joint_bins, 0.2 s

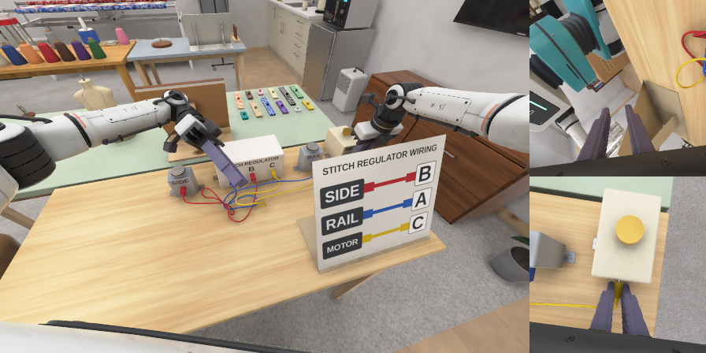R joints 94 22 -121 42 -63 61 -6, 679 -258 885, 20 8 -98, 36 -93 0, 13. L joints 81 36 -93 64 -24 98 135, 418 96 1025, -62 -72 -32, 57 -13 -81, 27. Torso joints 380. Base. Head 6 48. Camera 148 8 1348, 66 7 -74, 11 -99 0

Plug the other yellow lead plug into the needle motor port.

127 127 129 125 128 129 127 0 128 128 128 128 128 128 128 54 128 128 128 128 128 128
